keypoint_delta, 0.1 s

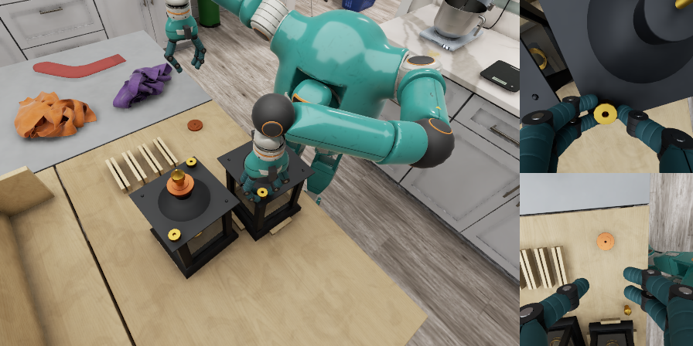R -190 502 775, 0 100 0, 81 0 59, 37, tips 0 -28 146, 12 26 147, -12 27 147. L 43 545 350, 0 100 0, 96 0 27, 19, tips 0 20 146, 12 -17 147, -12 -16 147. Base. Camera 770, 5 80 59, 100 -7 0

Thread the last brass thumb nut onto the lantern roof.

R500500500504500503497500498t500500500i500500500m500500500 L499499501502500512500500489t500503500i500497500m500496500 B500500500
